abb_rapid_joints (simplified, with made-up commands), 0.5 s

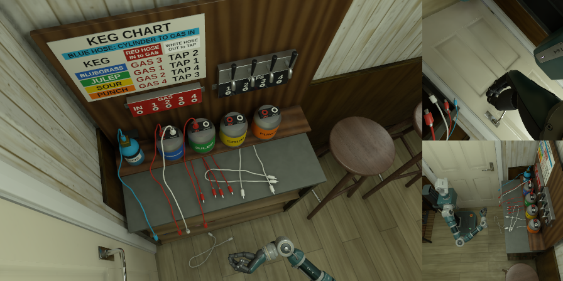R joints 27 53 -34 110 -48 64 5, 447 -44 761, 48 88 -3, -85 45 -27, 0, tips 15 43 124, 24 52 126, 6 52 125, -10 41 60, -21 41 54. Torso joints 447. Base. Camera 400 55 2057, 41 -9 -91, -22 -98 0
MoveAbsJ [27.4,53.4,-33.7,109.9,-47.7,64.3,5.0], v10, fine, tool0;
g_MoveTo 0.0;
Set_thumb [14.9,43.3,123.9];
Set_index [23.7,52.3,125.5];
Set_middle [6.3,51.7,125.0];
Set_ring [-10.0,41.1,60.2];
Set_little [-21.3,40.5,54.4];
Set_torso [446.7];
Set_base [0.0,0.0,0.0];

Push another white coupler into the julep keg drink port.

MoveAbsJ [27.7,53.6,-33.6,110.2,-47.6,64.3,5.5], v40, fine, tool0;
Set_thumb [15.0,47.3,122.8];
Set_index [23.3,50.8,125.0];
Set_middle [6.1,49.6,124.0];
Set_ring [-10.1,41.3,60.1];
Set_little [-21.0,39.7,54.4];
Set_torso [427.0];
Set_base [0.2,0.0,0.0];
